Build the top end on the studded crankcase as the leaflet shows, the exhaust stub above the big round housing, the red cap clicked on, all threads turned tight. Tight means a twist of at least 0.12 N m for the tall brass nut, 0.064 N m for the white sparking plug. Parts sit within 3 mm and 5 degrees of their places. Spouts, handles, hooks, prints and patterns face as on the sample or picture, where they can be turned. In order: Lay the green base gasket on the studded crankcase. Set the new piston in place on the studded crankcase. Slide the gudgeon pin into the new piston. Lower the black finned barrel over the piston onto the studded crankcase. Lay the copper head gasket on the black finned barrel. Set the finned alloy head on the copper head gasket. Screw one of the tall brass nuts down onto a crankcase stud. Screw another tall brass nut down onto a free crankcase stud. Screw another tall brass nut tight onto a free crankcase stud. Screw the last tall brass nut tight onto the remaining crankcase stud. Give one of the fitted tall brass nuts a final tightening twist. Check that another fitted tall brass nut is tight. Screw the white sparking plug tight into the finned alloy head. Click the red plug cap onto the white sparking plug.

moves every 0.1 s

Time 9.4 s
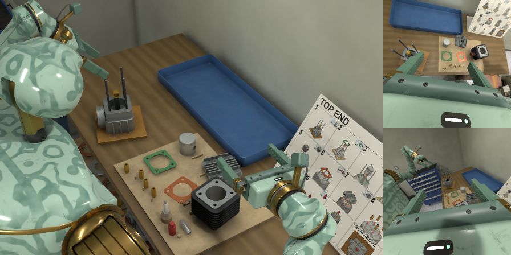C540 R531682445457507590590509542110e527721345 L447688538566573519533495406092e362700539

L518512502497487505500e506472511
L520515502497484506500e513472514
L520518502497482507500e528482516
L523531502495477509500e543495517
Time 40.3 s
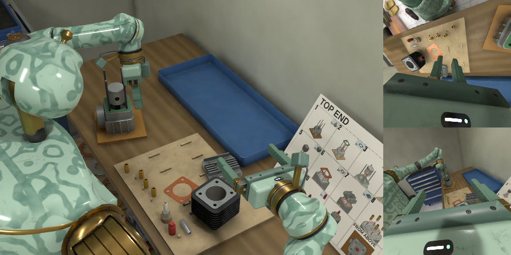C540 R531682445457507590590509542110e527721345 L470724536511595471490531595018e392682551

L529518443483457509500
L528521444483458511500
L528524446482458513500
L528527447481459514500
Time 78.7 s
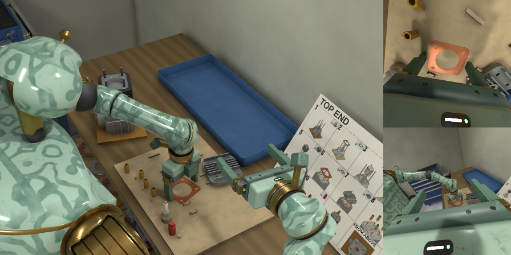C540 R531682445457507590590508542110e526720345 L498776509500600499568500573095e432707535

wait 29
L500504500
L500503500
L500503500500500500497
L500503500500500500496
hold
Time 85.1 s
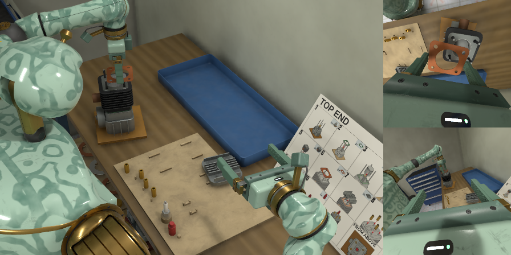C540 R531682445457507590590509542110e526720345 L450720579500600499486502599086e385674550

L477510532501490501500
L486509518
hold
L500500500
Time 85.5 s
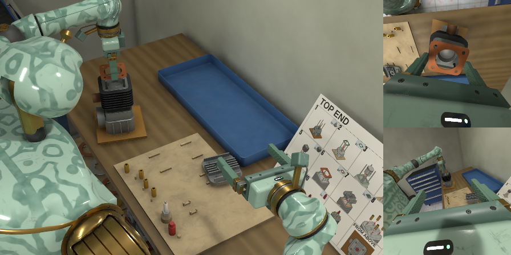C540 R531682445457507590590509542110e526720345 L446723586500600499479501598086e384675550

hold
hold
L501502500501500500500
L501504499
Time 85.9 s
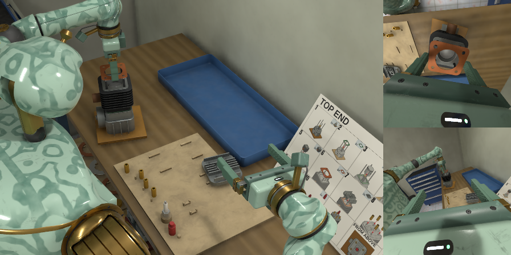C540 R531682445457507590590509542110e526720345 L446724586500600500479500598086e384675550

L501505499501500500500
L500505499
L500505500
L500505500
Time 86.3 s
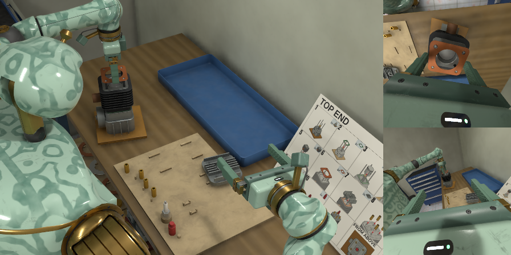C540 R531682445457507590590509542110e526720345 L446726586500600500479499598086e384676550

L500499500
hold
hold
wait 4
L500500499
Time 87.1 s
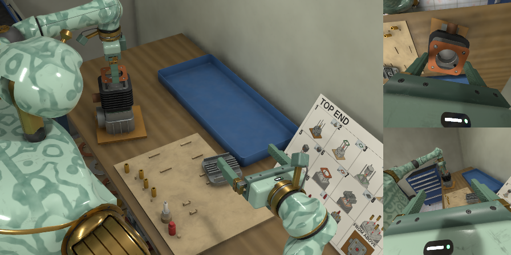C540 R531682445457507590590509542110e526720345 L446726586500600500479499598086e384676550

L499501499
L499503499500500501500
L499505500
L500505500
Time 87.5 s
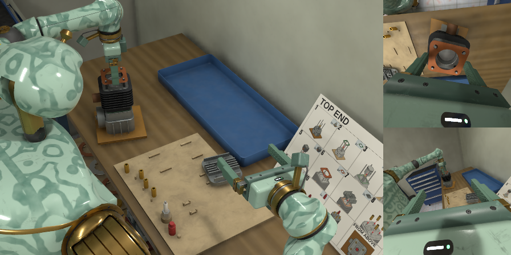C540 R531682445457507590590509542110e526720345 L446728586499600501479499598086e384677550

L500505499
L500505499
L499505500
L500505500
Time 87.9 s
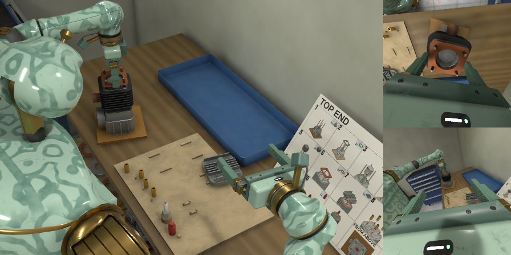C540 R531682445457507590590509542110e526720345 L446730586499600500479499598086e384678550

L500505500
L500505499
L500505499
L499505499
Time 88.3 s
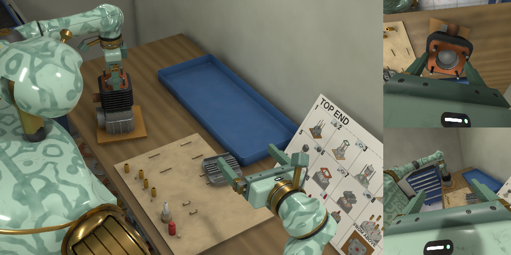C540 R531682445457507590590509542110e526720344 L446733586499600500479499598086e384678550

L499504500
hold
L500501500
hold
hold
L500500500
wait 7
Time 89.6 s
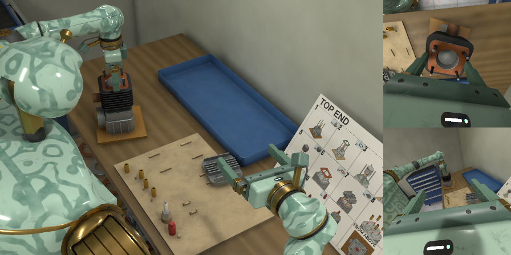C540 R531682445457507590590509542110e526720345 L446733586499600500479499598086e384679550

L500500500500500500509
hold
hold
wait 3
L499484500500506501500
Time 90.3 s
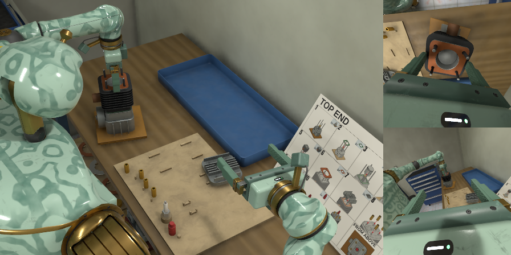C540 R531682445457507590590509542110e526720345 L446733586499600500479500598095e384679550

L501470498500513501500
L513468489500518502500
L527477479500522503500
L539489472500531504500
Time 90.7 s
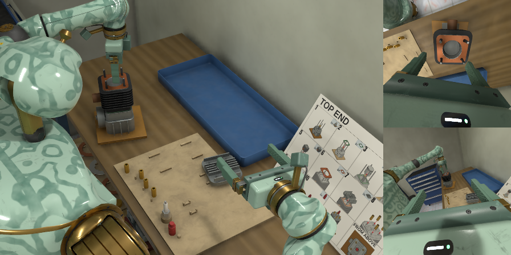C540 R531682445457507590590508542110e526720345 L451722581496600501504499600095e389675551

L546500467500540504500
L547508466502545505500
L547512466503547505500
L547516466503547504500
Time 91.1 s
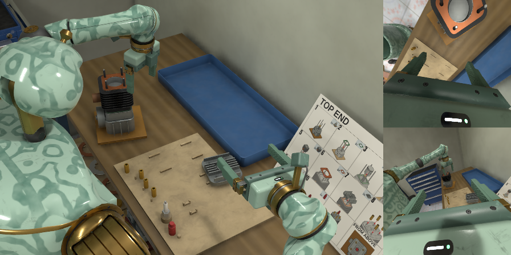C540 R531682445457507590590509542110e526720345 L471724567492599508563499577095e405677550

L547519467503547503515
L546522468504548502500
L545524470505547501500
L545526470505547500500
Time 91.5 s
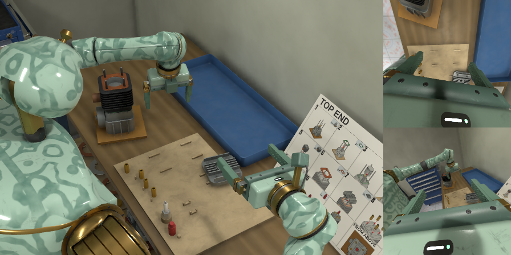C540 R531682445457507590590509542110e526720345 L488732555496598517597500526110e421687546

L544527470505547499500
L544530471506546498500
L543531471505546497500
L542533472505546497500
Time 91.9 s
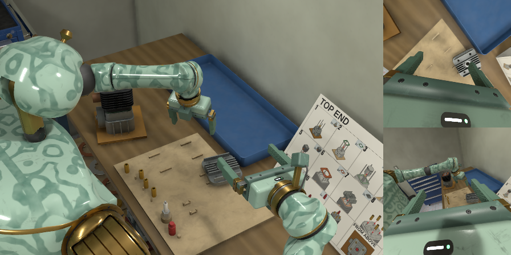C540 R531682445457507590590509542110e526720345 L510746540513597522587499451110e431700538

L541534472504546496500
L540535472503545495500
L535533475503542494500
L521522484502527496500
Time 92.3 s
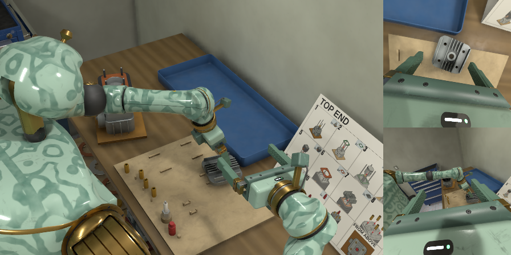C540 R531682445457507590590509542110e526720344 L526760527531594512539499408110e438709530

L507508495
hold
hold
L499499501500500499500
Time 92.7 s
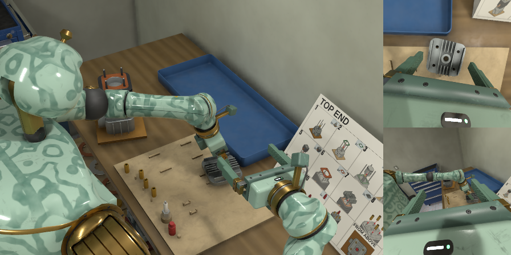C540 R531682445457507590590509542110e526720345 L528762526533594510531499405110e438711529

hold
L500505501
L501514501
L501520501
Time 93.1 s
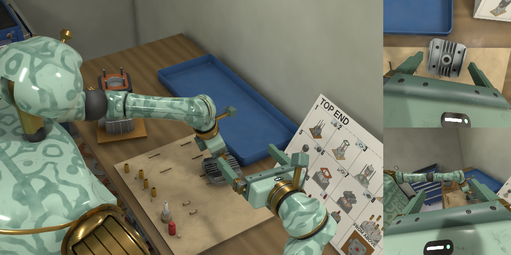C540 R531682445457507590590509542110e526720345 L528765526534594510530499405110e438712528

L501521501
L500518501
L500513500
L500508500
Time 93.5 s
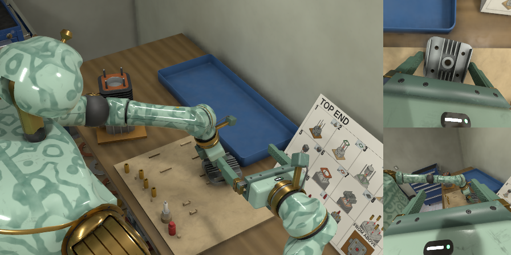C540 R531682445457507590590509542110e526720344 L529772527534594510530499405110e438715526

hold
hold
L499499500500500499485
hold
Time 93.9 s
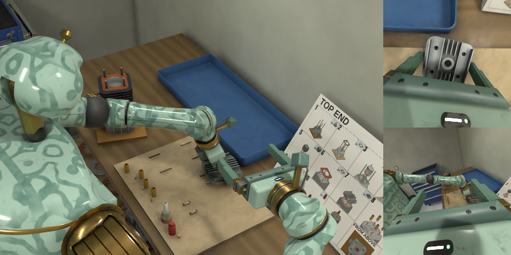C540 R531682445457507590590509542110e526720344 L529774527534593510531499405108e438715526

hold
hold
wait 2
L499487501
L496473503
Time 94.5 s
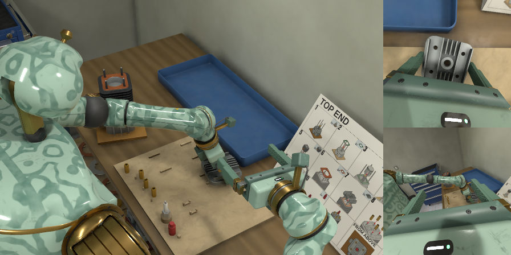C540 R531682445457507590590509542110e526720344 L528773527534593510531499405105e438715526

L487460509
L475454515500501500500
L469452520500502500500
L468454522
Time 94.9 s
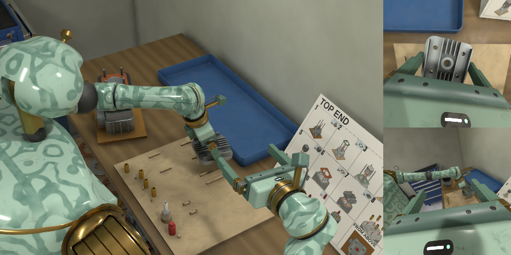C540 R531682445457507590590509542110e526720345 L520755533534593510529499404105e429708536

L467457523500501500500
L466459524500501500500
L463462525500502500500
L462464526
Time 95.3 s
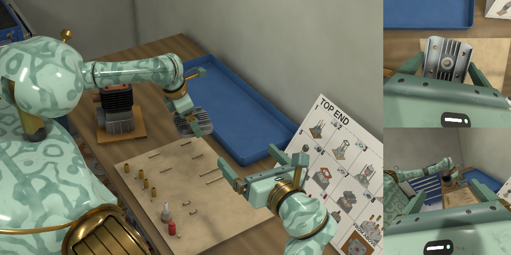C540 R531682445457507590590509542110e526720345 L505739543534594509527499404105e416700544

L460466527500501500500
L459468527500502500500
L458471528
L457473529500501500500
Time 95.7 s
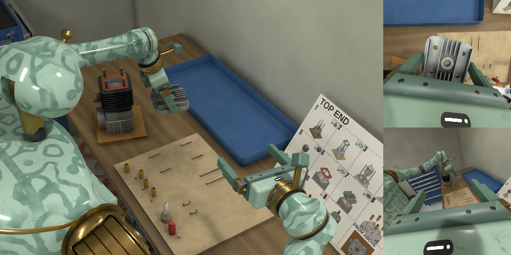C540 R531682445457507590590509542110e526720345 L488727555534594508525499403105e399693549

L456477530501501500500
L455480530501502500500
L454483531
L453487531500501500500
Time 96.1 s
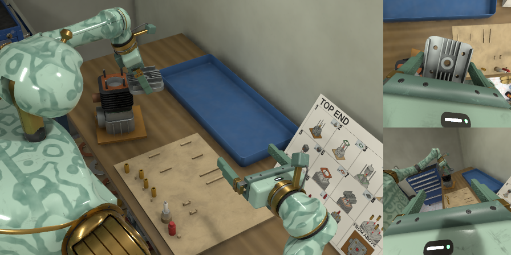C540 R531682445457507590590509542110e526720345 L470720569534594508523500403105e383688549

L453491532500501500500
L454496531500501500500
L459503528500501500500
L466509522
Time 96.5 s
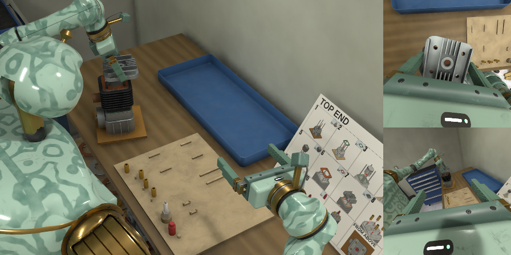C540 R531682445457507590590509542110e526720345 L451719582534594507521500402105e370685546

L480506512
L493501503
hold
hold
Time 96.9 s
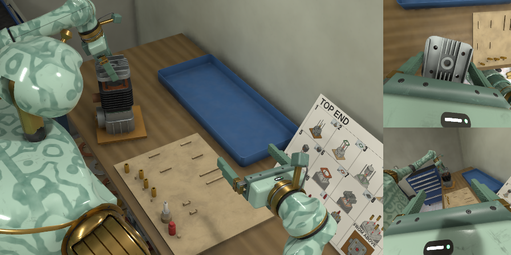C540 R531682445457507590590509542110e526720345 L447721585534594508521500402105e367684545

hold
hold
L500498500500501499500
L500500501
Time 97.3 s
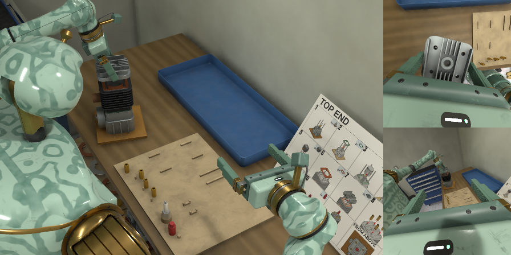C540 R531682445457507590590509542110e526720345 L447722586535593507520500402105e367684545

L500502501
L500503500
L500503499
L499503499
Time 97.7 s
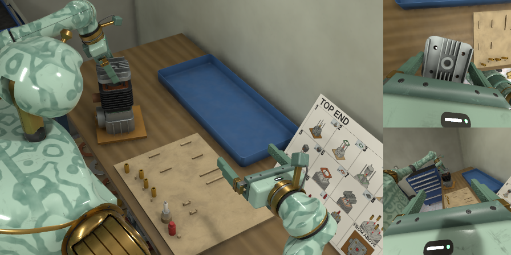C540 R531682445457507590590509542110e526720345 L447724586535593507520500402105e367685545

L499503499
L499504499
L499504499
L499503499
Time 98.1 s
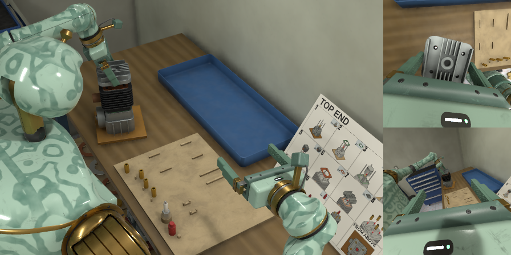C540 R531682445457507590590509542110e526720345 L447727586535593507520500402105e367685545

L500503500
L500503500
L500504499
L499504499
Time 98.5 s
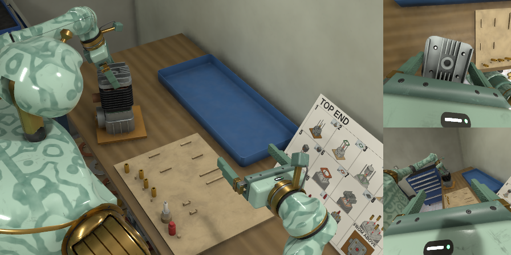C540 R531682445457507590590509542110e526720345 L447729586535593507520500402105e367686545

L499504499
L499503499
L499503499e499497500
L499503499
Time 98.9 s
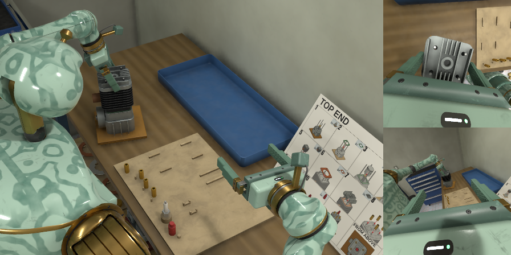C540 R531682445457507590590509542110e526720345 L447732586535593507520500402105e366686545

hold
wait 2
L500498500
hold
hold
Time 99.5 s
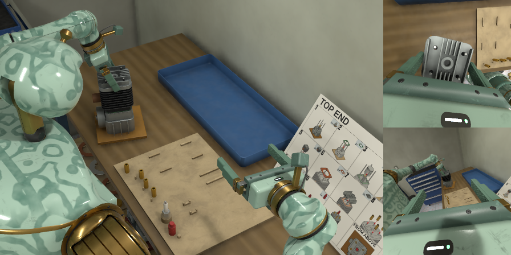C540 R531682445457507590590509542110e526720344 L447732586535594507520500402105e366686545

hold
L499498499500500499510
L500500499
L499500499500500500500
hold
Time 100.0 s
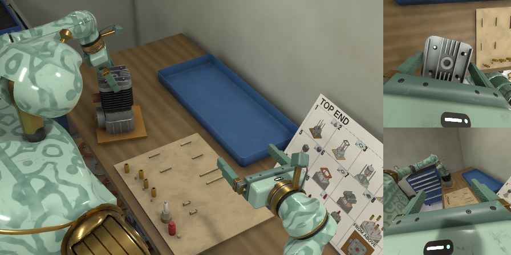C540 R531682445457507590590509542110e526720344 L447731586535593507520500402110e366686544

L500500500
hold
hold
L499497500500499500500
L499485500499495501500
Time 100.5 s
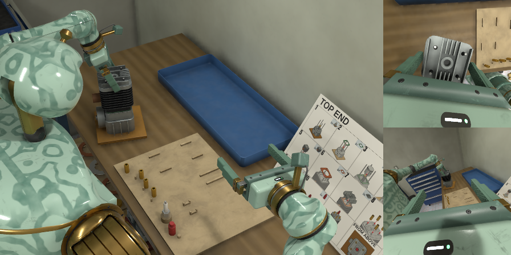C540 R531682445457507590590509542110e526720344 L447731586535593507521500402110e366686544

L500472498499490501500
L503470487500486502500
L505475474499481503500
L506486464498472504500
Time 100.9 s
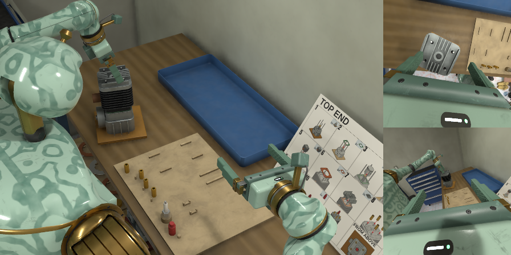C540 R531682445457507590590509542110e526720345 L448720581530594513540499408110e366683545

L507496458497462505500
L508505456495457505500
L508512455495457504500
L507519456494456503500
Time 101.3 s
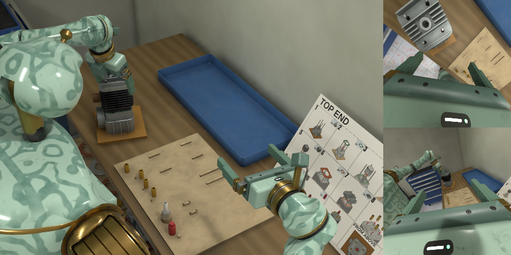C540 R531682445457507590590509542110e526720345 L451723560512597521588499453110e372683547

L507524458493456502460
L506530460493455502460
L506534462493455501460
L506537466493454499460
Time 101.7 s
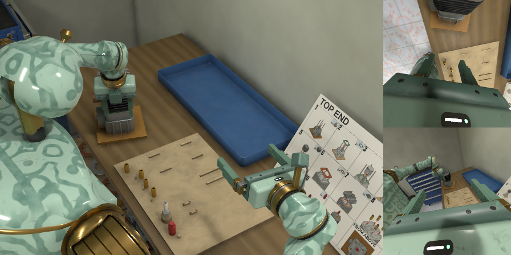C540 R531682445457507590590509542110e526720344 L453736543498599513598500518043e382686549

L505540469494454498470
L505542472494454497500
L505543475495455496500
L505544478495455495500
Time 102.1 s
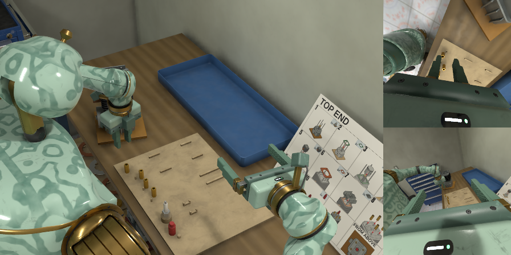C540 R531682445457507590590509542110e526720344 L455754532496600503566500575028e387692549

L505542480496458495500
L503527487498473496500
L501509496499490498500
hold
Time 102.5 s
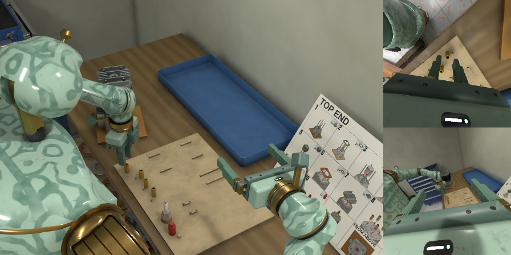C540 R531682445457507590590509542110e526720344 L456764528500600499537501593028e387698547

hold
L500499500
hold
hold
L500499500
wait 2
L500510499501499500500
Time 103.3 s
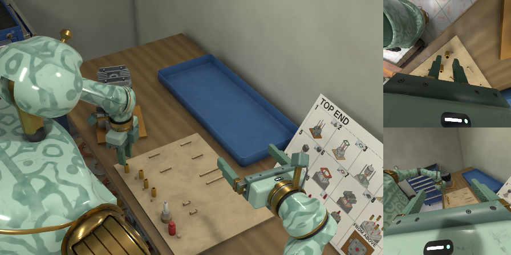C540 R531682445457507590590509542110e526720344 L456764528500600499538501593028e387698547

L500520499501498500500
L500521500500498500500
L500515500500499500500
L500507500
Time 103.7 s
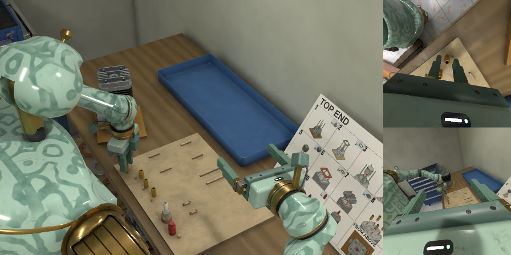C540 R531682445457507590590509542110e526720344 L457771528500600499536501593028e388701546

hold
hold
L499500500500500500472
hold
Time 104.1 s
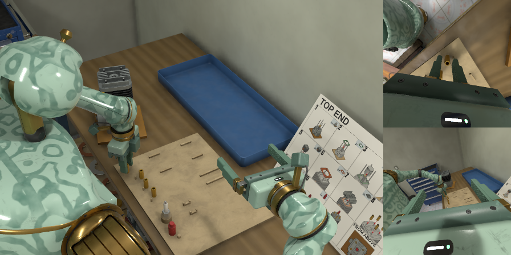C540 R531682445457507590590509542110e526720344 L457772528500600499536501593011e388702546

hold
hold
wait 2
L500488500500492500500
L500475503500483500500
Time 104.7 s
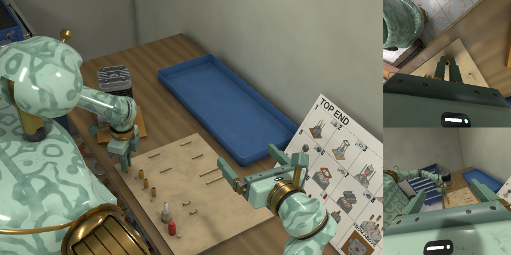C540 R531682445457507590590509542110e526720344 L456770528500600499531501595011e388701546

L499463512500472500500
L498456521500464500500
L498456525500459500500
L498461525500456500500
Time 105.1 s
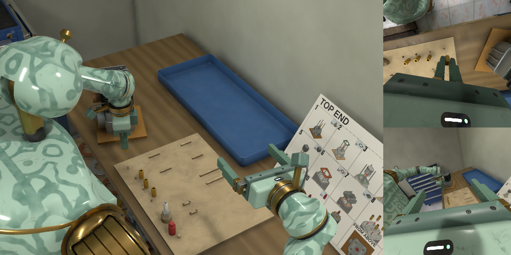C540 R531682445457507590590509542110e526720345 L456753535501600499482501598011e385691549

L498464524500456500500
L498464525500456500500
L498465527500456500500
L498466528500455500500
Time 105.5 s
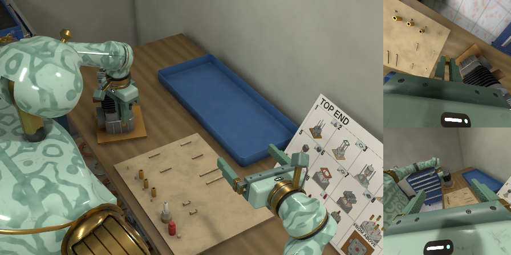C540 R531682445457507590590509542110e526720344 L455738547501600499426501567011e383683550

L498468529500455500500
L498469530500455500500
L497470532500455500500
L497472534500456500500
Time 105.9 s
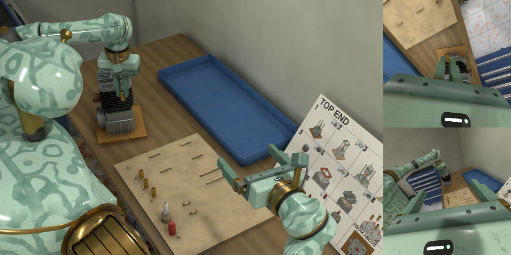C540 R531682445457507590590509542110e526720344 L455725560501600499400501507011e383676550

L497477537500455501500
L498482537501457501500
L498493534501462500500
L497503528501470500500
